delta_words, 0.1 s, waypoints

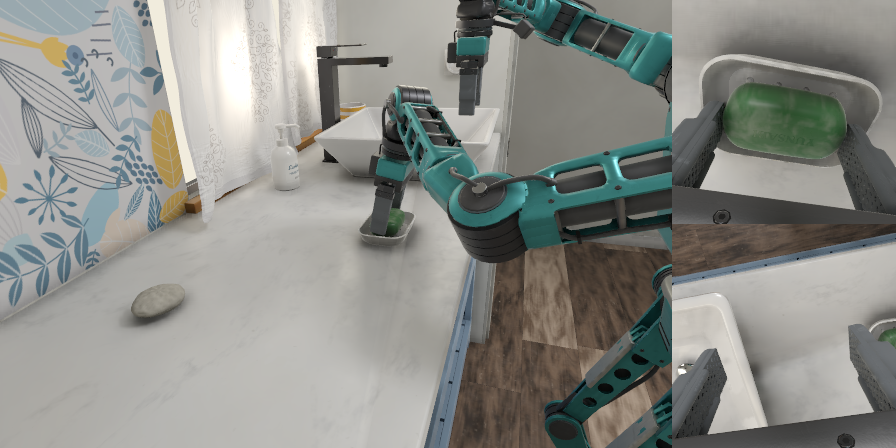R 254 159 893, 0 100 0, -37 0 -93, 94. L 74 334 765, -19 98 8, -37 0 -93, 88. Camera 371, -2 41 91, 100 6 0

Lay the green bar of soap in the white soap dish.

R right 0 L right 3 up 31 near 3 cw 1 open 1
